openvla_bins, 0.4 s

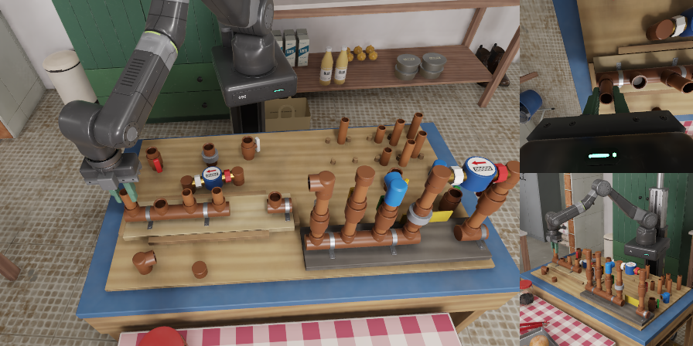R -314 55 820, 4 66 75, 100 -6 1, 23. Base. Camera 763, -3 -66 -75

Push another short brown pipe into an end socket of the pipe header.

129 141 144 128 128 128 0 128 128 128
